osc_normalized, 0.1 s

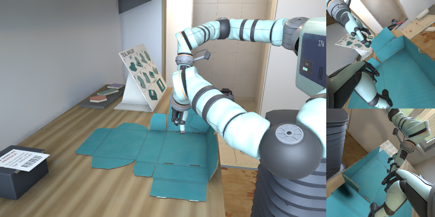R 461 -88 142, -2 -22 -98, 10 97 -22, 34, tips 12 4 92, 13 66 91, 5 37 62. L 476 65 84, 2 -1 -100, -32 95 -2, 25, tips 13 -13 90, 13 -66 91, 5 -37 62. Base. Camera 446 764 416, 11 -93 -35, -99 -12 0

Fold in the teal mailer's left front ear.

[0.017, 0.069, -0.017, 0.058, -0.001, -0.066, 0.29, -0.001, 0.006, 0.001, 0.000, 0.000, 0.000, 0.000, 0.000, 0.000, -0.072, 0.047, 0.019, -0.030, -0.023, 0.101, 0.38, 0.000, 0.000, 0.000, 0.000, 0.000, 0.000, 0.000, 0.000, 0.000, 0.000, 0.000, 0.000]
